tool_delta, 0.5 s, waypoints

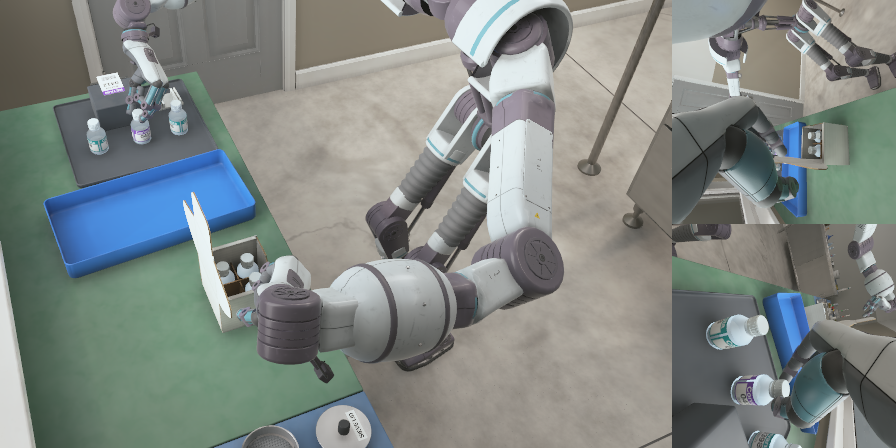R -441 1136 1431, -37 82 -44, 76 0 -65, 9, tips 21 36 153, 24 78 154, 9 54 88. L -84 933 702, -57 76 31, -41 7 -91, 20, tips 22 -30 153, 23 -86 155, 9 -54 93. Base. Camera 1234, 4 73 68, 100 -5 0

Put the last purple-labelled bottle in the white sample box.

R441514422500500500491t502513497i502488497m500500493 L500500500500500500499t500500501i500500500m500500501 B500500500
